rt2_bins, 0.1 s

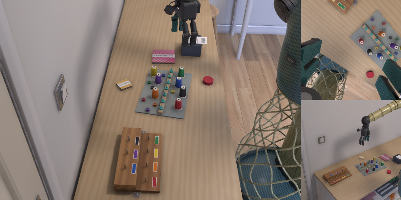R 624 -111 446, 0 0 -100, -2 -100 0, 98. Base. Camera 1066 863 1080, -23 -71 -67, -95 31 0

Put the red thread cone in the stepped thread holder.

0 126 124 110 128 128 123 122 128 128 128
